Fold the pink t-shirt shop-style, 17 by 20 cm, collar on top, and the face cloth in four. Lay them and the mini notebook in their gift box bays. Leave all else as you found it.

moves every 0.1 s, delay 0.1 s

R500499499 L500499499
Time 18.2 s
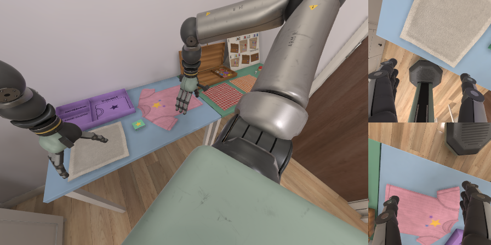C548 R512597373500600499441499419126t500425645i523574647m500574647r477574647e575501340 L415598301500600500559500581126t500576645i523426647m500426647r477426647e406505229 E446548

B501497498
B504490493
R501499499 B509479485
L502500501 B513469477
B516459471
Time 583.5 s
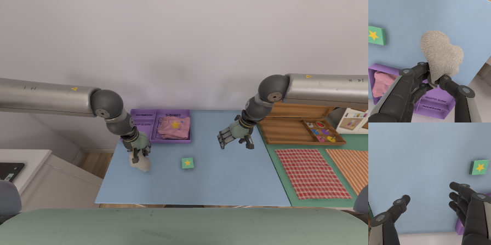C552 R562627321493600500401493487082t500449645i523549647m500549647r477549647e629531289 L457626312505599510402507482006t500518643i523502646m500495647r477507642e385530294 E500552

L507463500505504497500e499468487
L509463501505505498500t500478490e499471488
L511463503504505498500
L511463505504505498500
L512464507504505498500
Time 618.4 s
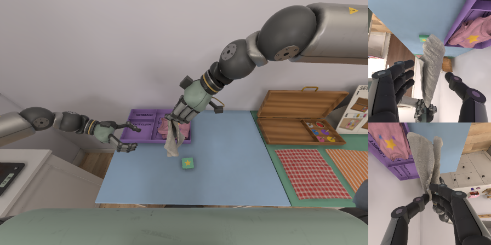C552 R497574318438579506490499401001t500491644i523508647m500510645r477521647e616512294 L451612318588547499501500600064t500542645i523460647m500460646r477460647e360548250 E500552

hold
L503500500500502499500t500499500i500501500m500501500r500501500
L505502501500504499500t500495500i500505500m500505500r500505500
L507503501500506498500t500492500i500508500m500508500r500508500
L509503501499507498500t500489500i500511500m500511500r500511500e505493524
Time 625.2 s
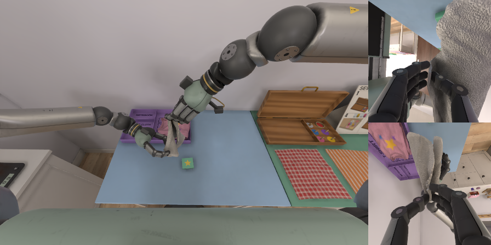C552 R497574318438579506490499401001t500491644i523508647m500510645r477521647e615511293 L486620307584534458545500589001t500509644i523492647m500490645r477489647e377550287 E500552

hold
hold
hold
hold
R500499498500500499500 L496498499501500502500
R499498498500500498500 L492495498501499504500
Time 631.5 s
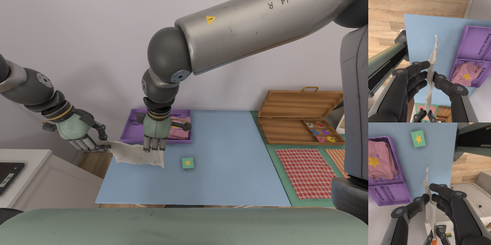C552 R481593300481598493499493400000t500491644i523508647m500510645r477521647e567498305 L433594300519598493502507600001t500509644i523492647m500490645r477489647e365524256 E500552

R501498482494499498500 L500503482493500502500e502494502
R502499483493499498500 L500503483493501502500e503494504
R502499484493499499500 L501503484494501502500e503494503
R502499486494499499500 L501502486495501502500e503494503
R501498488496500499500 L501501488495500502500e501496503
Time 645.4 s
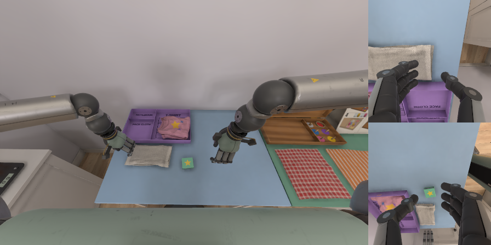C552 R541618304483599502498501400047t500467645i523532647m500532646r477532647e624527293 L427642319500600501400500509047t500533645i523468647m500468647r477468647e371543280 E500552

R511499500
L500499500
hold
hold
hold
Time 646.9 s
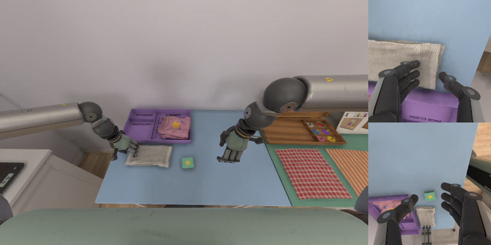C552 R547618305483599500498499400047t500467645i523532647m500532646r477532647e628528288 L430656321510599500401510501040t500529644i523471646m500472647r477471646e372550280 E500552

L500510499
hold
hold
L500500499
hold
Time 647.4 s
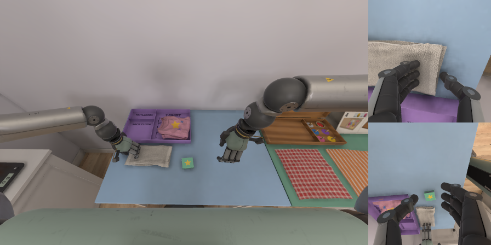C552 R547618305483599500498499400047t500467645i523532647m500532646r477532647e628528288 L430658321510599500401510501042t500531645i523471646m500471647r477471646e372551281 E500552

hold
L501501499
L501502499e502499503
Le502499503
L500502499
Lm500499500
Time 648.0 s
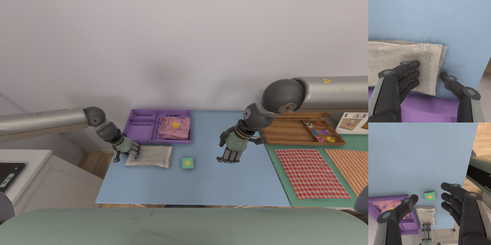C552 R547619305483599500498499400047t500467645i523532647m500532646r477532647e628529289 L430660321510599500401510501042t500531645i523471646m500471646r477471646e373552281 E500552

hold
Lt500502500i500509500m500509500r500509500
Li500507501m500512498r500507501
Lt500487501i500508501m500512498r500507501
Li500508500m500512497r500508500
Li500509500m500511498r500509500
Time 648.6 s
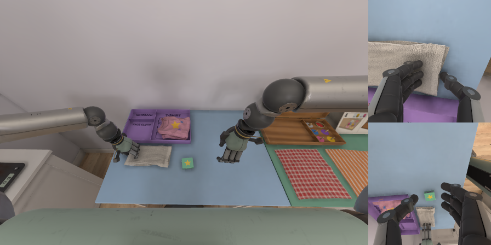C552 R546619305483599500498499400047t500467645i523532647m500532646r477532647e628529289 L430660321510599500401510501025t500525646i523478647m500482645r477478647e372552281 E500552

Li500509499m500510498r500509499
Lt500494500m500510497
Lt500493500m500510497
Lt500492500m500510497
Lt500492499m500509497
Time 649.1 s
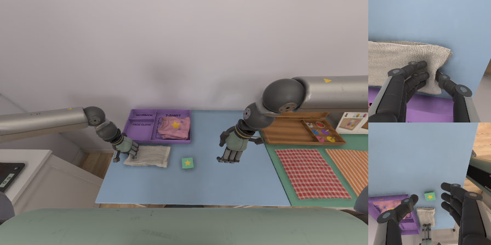C552 R546619305483599500498499400047t500467645i523532647m500532646r477532647e628529289 L430660321510599500401510501007t500517646i523486647m500492643r477486646e372552281 E500552

Lt500491499
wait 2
L501500499
L502497499
L502493499500500501500
L502489499500500502500
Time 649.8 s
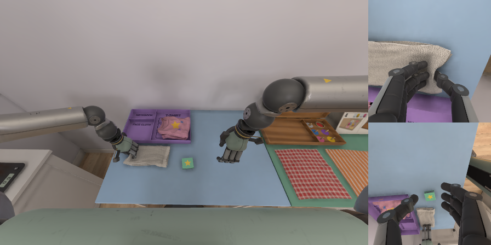C552 R547619305483599500498499400047t500467645i523532647m500532646r477532647e628529288 L431658321510600500400510501005t500515648i523487646m500492644r477487646e373551281 E500552

L503486499500500503500t500493498
L504485499500500503500
L505485499500500503500
L505485499500500503500
L504485499
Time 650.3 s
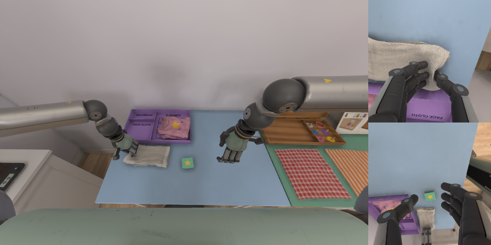C552 R547619305483599500498499400047t500467645i523532647m500532646r477532647e628529288 L432651321504600500400504501005t500515648i523487646m500492644r477487646e374548284 E500552

L505485499500500502500e506490507
L505487499500500503500
L505489499
L504491499500500502500
L503492499
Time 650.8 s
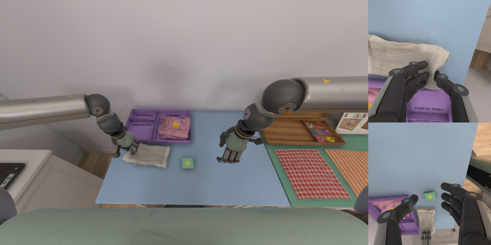C552 R546619305483599500498499400047t500467645i523532647m500532646r477532647e628529289 L435645321501600500400501501005t500515648i523487646m500492644r477487646e376545287 E500552

hold
hold
hold
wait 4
L502495499
L505489499
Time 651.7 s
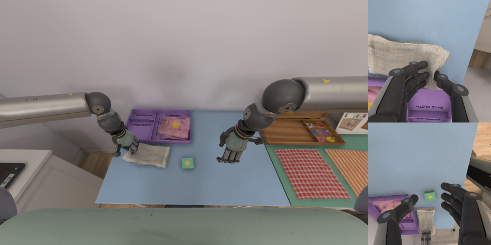C552 R547619305483599500498499400047t500467645i523532647m500532646r477532647e628529289 L435644321500600500400500501005t500515648i523487646m500492644r477487646e377544287 E500552

L508484499e505487505
L510481498e508481507
L511477499e509481507
L510474499e507479504
L507474498e507478502
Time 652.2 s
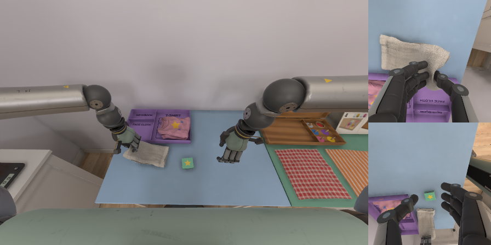C552 R547618305483599500498499400047t500467645i523532647m500532646r477532647e628529288 L439635321500600500400500501005t500515648i523487646m500492644r477487646e379537289 E500552

L505473499e507474500
L502473499e505475497
L500472499e502479494
L499471499e503477493
L499470499e503477492
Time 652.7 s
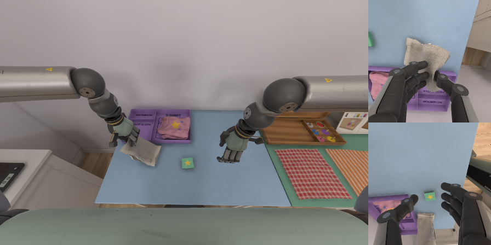C552 R546618305483599500498499400047t500467645i523532647m500532646r477532647e628529288 L441619321500600500400500502005t500515648i523487646m500492644r477487646e381521286 E500552

L498470500e503481492
L497473500e503483492
L496476500e503482491
L495478500e502485491
L492481502
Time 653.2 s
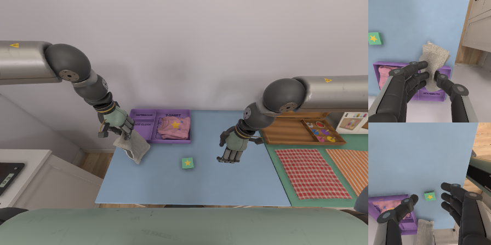C552 R546618305483599500498499400047t500467645i523532647m500532646r477532647e628529288 L440604321501600500400501502005t500515648i523487646m500492644r477487646e381512280 E500552

L487483505
L481484508e499490490
L477485510500499501500e499488489
L475486512e498494491
L474489512e496500493
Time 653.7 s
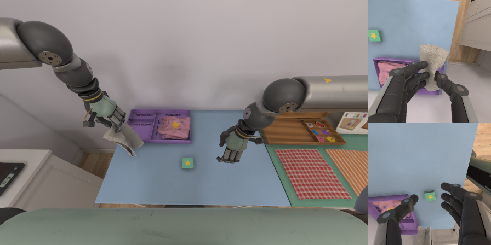C552 R547618305483599500498499400047t500467645i523532647m500532646r477532647e628529288 L431596326500600500400500501005t500515648i523487646m500492644r477487646e379508274 E500552

L475493513e497502497
L476496513e498502499
L476498513e499502500
L476499513e500502501
L477499514e501501503
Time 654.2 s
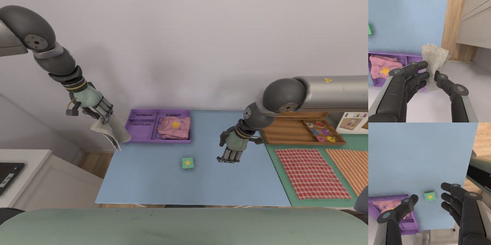C552 R547618305483599500498499400047t500467645i523532647m500532646r477532647e628529288 L417593333500600500400500501005t500515648i523487646m500492644r477487646e378509273 E500552

L477499515
L478499517
L480500517
L483500518500500500500
L486500519
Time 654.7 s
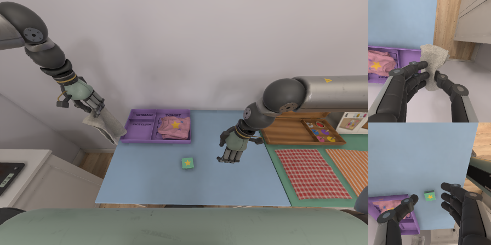C552 R547618305483599500498499400047t500467645i523532647m500532646r477532647e628529288 L405594343500600499400500501005t500515648i523487646m500492644r477487646e379510276 E500552

L490501520
L492503521
L494505522
L495505520
L497504516e513499515
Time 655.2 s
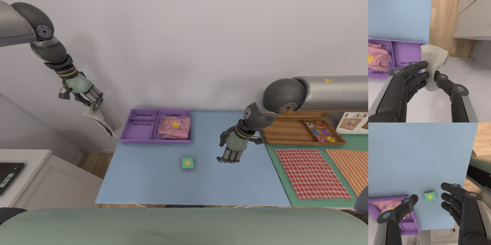C552 R547618305483599500498499400047t500467645i523532647m500532646r477532647e628529288 L400596354500600499400500501005t500515648i523487646m500492644r477487646e385510284 E500552

L499503512
L500501506
hold
hold
hold
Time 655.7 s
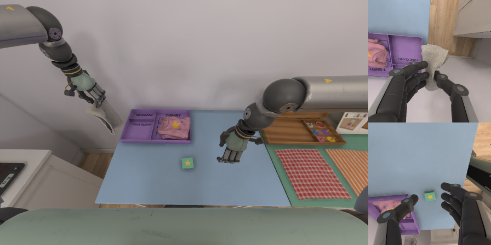C552 R547618305483599500498499400047t500467645i523532647m500532646r477532647e628529288 L399597359500600499400500501005t500515648i523487646m500492644r477487646e388510287 E500552

hold
hold
L501498498
hold
hold
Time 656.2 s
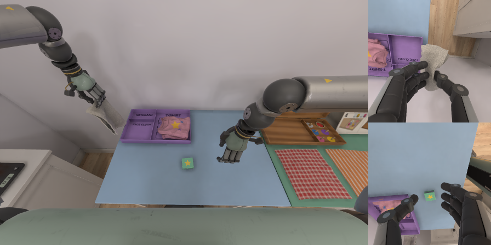C552 R547618305483599500498499400047t500467645i523532647m500532646r477532647e628529288 L399597359500600500400500501005t500515648i523487646m500492644r477487646e388510287 E500552

hold
hold
hold
hold
hold
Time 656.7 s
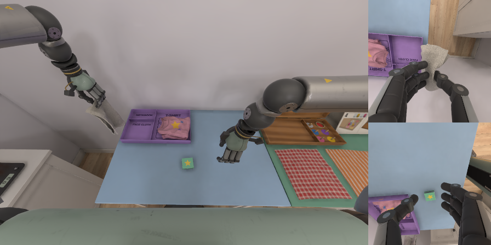C552 R547618305483599500498499400047t500467645i523532647m500532646r477532647e628529288 L399597359500600500400500501005t500515648i523487646m500492644r477487646e388510287 E500552

hold
hold
hold
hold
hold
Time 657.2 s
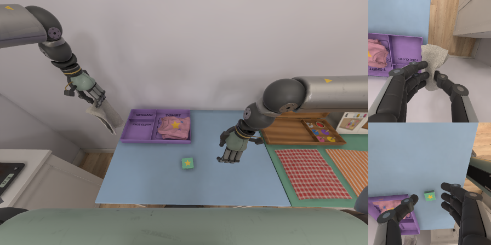C552 R547618305483599500498499400047t500467645i523532647m500532646r477532647e628529288 L399597359500600500400500501005t500515648i523487646m500492644r477487646e388510287 E500552

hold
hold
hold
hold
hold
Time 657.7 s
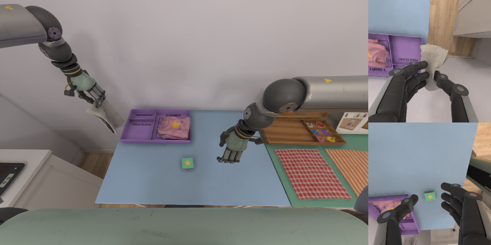C552 R547618305483599500498499400047t500467645i523532647m500532646r477532647e628529288 L399597359500600500400500501005t500515648i523487646m500492644r477487646e388510287 E500552

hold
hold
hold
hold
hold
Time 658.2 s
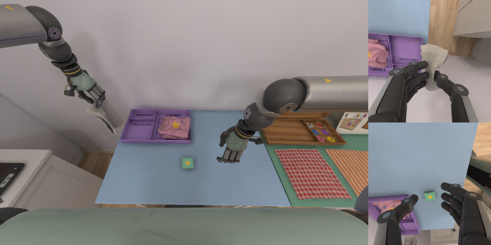C552 R547618305483599500498499400047t500467645i523532647m500532646r477532647e628529288 L399597359500600500400500501005t500515648i523487646m500492644r477487646e388510287 E500552

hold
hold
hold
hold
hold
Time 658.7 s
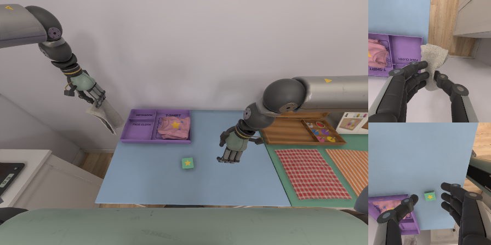C552 R547618305483599500498499400047t500467645i523532647m500532646r477532647e628529288 L399597359500600500400500501005t500515648i523487646m500492644r477487646e388510287 E500552

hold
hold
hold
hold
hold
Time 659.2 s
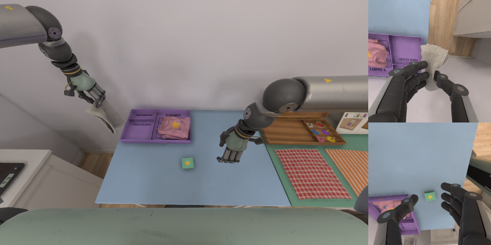C552 R547618305483599500498499400047t500467645i523532647m500532646r477532647e628529288 L399597359500600500400500501005t500515648i523487646m500492644r477487646e388510287 E500552

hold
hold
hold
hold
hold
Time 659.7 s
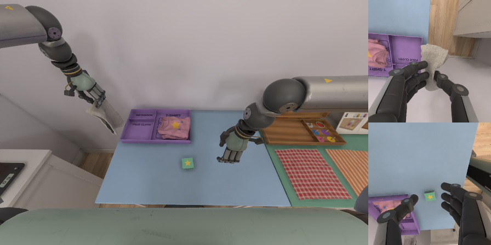C552 R547618305483599500498499400047t500467645i523532647m500532646r477532647e628529288 L399597359500600500400500501005t500515648i523487646m500492644r477487646e388510287 E500552

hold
L501503499
L502507500
L504511500
L505513501
L508513501
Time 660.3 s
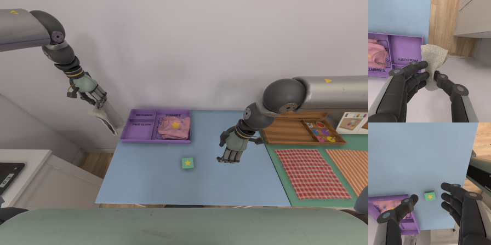C552 R547618305483599500498499400047t500467645i523532647m500532646r477532647e628529288 L400601359500600499400500501005t500515648i523487646m500492644r477487646e387512288 E500552

L511512500501500502500
L514510499
L517509498500500502500
L519509498500500503500
L520508499500500503500
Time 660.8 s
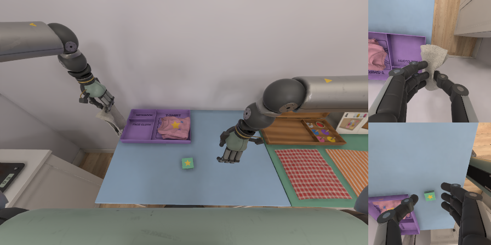C552 R547618305483599500498499400047t500467645i523532647m500532646r477532647e628529288 L407608360497600500400497501005t500515648i523487646m500492644r477487646e390514292 E500552

L520508499500500503500
L520508499
L519508498500500502500e513500511
L517509498500500502500
L518508499500500502500
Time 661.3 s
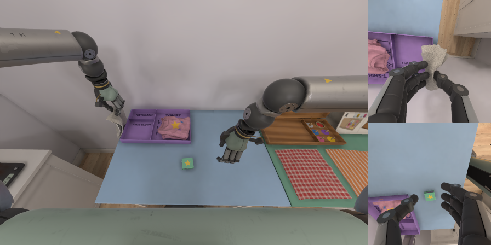C552 R547618305483599500498499400047t500467645i523532647m500532646r477532647e628529288 L417612360492600500400492501005t500515648i523487646m500492644r477487646e395514296 E500552

L518508499500500502500
L518508499500500503500
L518509499
L518509499501500502500
L517510498
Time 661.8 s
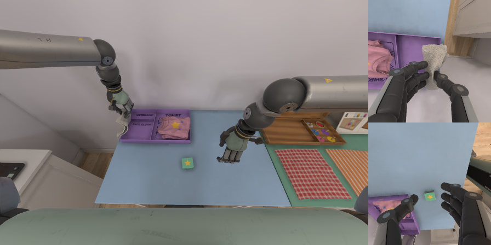C552 R546618305483599500498499400047t500467645i523532647m500532646r477532647e628529288 L427618360488599500401488501005t500515648i523487646m500492644r477487646e401516302 E500552

L516510498500500501500
L516510498
L516510499
L515511499
L514511499e512505508
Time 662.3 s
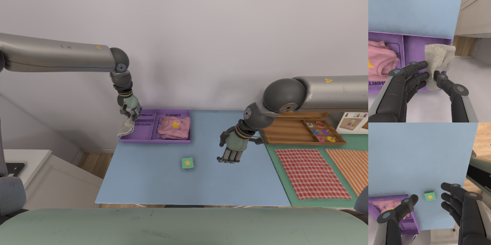C552 R546618305483599500498499400047t500467645i523532647m500532646r477532647e628529288 L436623359486599500401486501005t500515648i523487646m500492644r477487646e406520306 E500552

L513509499
L510507498
L507505498
L503503499
hold
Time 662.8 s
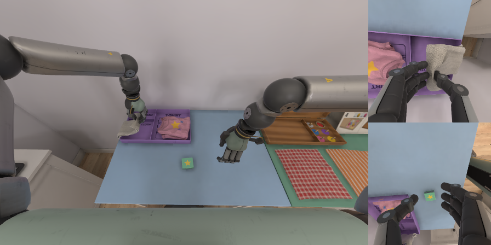C552 R546618305483599500498499400047t500467645i523532647m500532646r477532647e628529288 L441628359486599500401486501005t500515648i523487646m500492644r477487646e410521309 E500552

hold
hold
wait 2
L499499499
hold
hold
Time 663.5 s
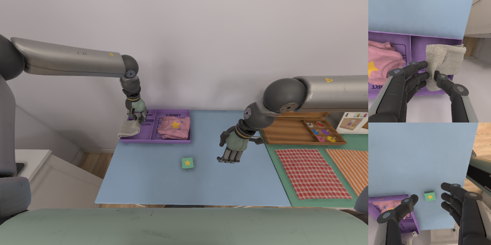C552 R546618305483599500498499400047t500467645i523532647m500532646r477532647e628529288 L441628359486599500401486501005t500515648i523487646m500492644r477487646e409521308 E500552

hold
L502499499
L504499499
L507499499
L509498499
L510498499
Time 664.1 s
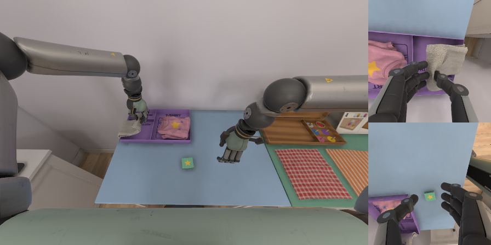C552 R546618305483599500498499400047t500467645i523532647m500532646r477532647e628529288 L444628359486599500401486501005t500515648i523487646m500492644r477487646e411521309 E500552

L510499498
L510499498
L509499499
L507499499
L505499499
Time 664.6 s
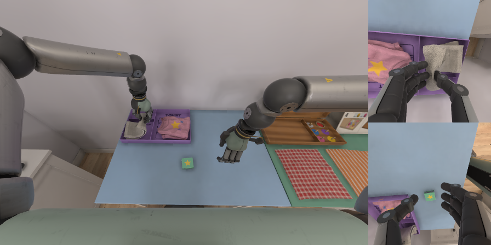C552 R546618305483599500498499400047t500467645i523532647m500532646r477532647e628529288 L449628359486599500401486501005t500515648i523487646m500492644r477487646e414522311 E500552

hold
hold
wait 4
L499501499
L497504499500500499500
L495507499500500497500
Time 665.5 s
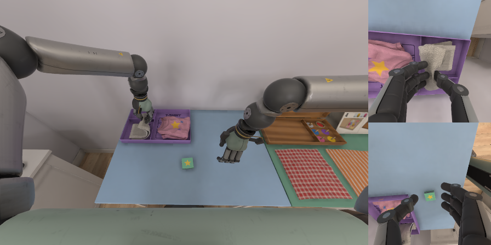C552 R546618305483599500498499400047t500467645i523532647m500532646r477532647e628529288 L449628359487599500401487501005t500515648i523487646m500492644r477487646e414522311 E500552

L494509499500500497500
L492510499500500496500
L491510500500500496500
L490510500500500495500e484513496
L489509499501500494500e482515495
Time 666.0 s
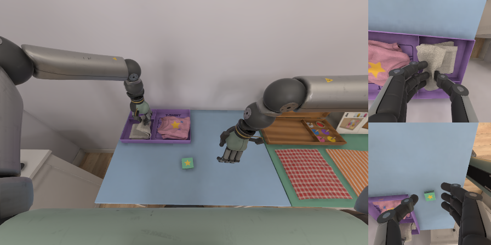C552 R546618305483599500498499400047t500467645i523532647m500532646r477532647e628529288 L445634360493600500400493501005t500515648i523487646m500492644r477487646e407527309 E500552

L488508499501500494500e481513493
L487507499500501493500e484510493
L487507500500500493500
L487507499500500494500
L488507499500500495500
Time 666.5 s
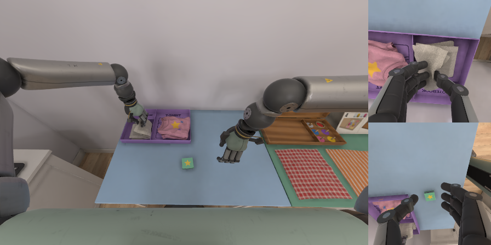C552 R547618305483599500498499400047t500467645i523532647m500532646r477532647e628529288 L439638360505600500400505501005t500515648i523487646m500492644r477487646e397532305 E500552

L488508500500500496500e491512496
L489509500500500497500e489516495
L489509499500500497500
L489508499500500497500
L490508500501500497500
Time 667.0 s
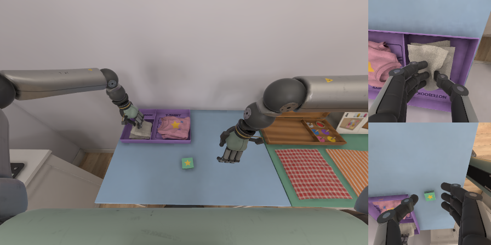C552 R547618305483599500498499400047t500467645i523532647m500532646r477532647e628529288 L433643360512599499401512501005t500515648i523487646m500492644r477487646e392538302 E500552

L491510499501500499500
L491511500500500501500
L493509500500500502500
L495508500
L496507499500500501500
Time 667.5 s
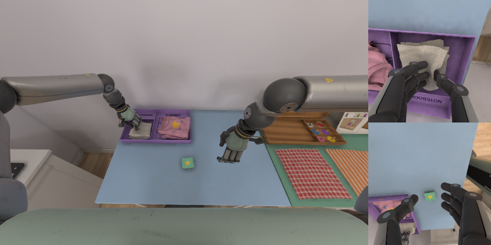C552 R547618305483599500498499400047t500467645i523532647m500532646r477532647e628529288 L428649360512599500401512501005t500514648i523487646m500492644r477487646e391541301 E500552

L496506499500500501500
hold
hold
hold
hold
L500501498500500502500
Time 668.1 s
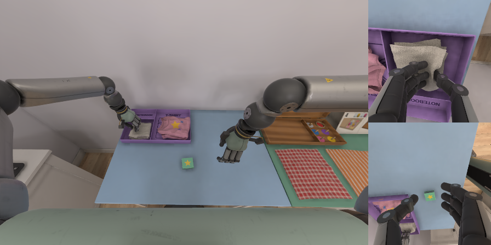C552 R547618305483599500498499400047t500467645i523532647m500532646r477532647e628529288 L427651361511599500401511501005t500514648i523487646m500492644r477487646e392542302 E500552

L501502497500500504500
L501503496500500505500
L501503497500500505500
L501501498
hold
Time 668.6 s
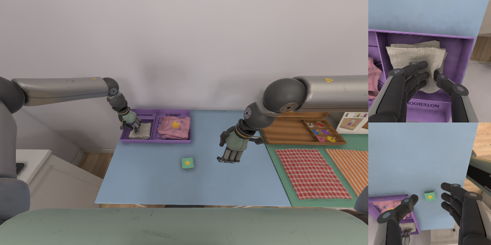C552 R547618305483599500498499400047t500467645i523532647m500532646r477532647e628529288 L427653360504600500400504501005t500515648i523487646m500492644r477487646e394542304 E500552

L500499499
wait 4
L501500499
hold
hold
hold
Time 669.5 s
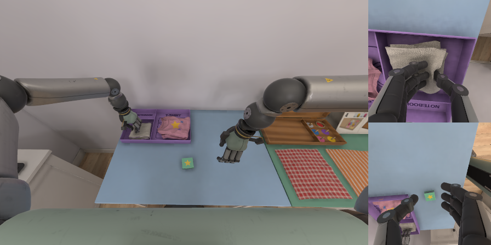C552 R547618305483599500498499400047t500467645i523532647m500532646r477532647e628529288 L427653360504600500400504501005t500515648i523487646m500492644r477487646e394542304 E500552

L500499499500500501500t500500496m500494503
L499498499t500504496i500496500m500489504r500496500
L499498499500500502500t500508495i500493500m500484503r500493500
Lt500512497i500490500m500484501r500490500
L500499499501500502500t500513500i500488500r500488500
Lt500512501i500488500m500491499r500488500
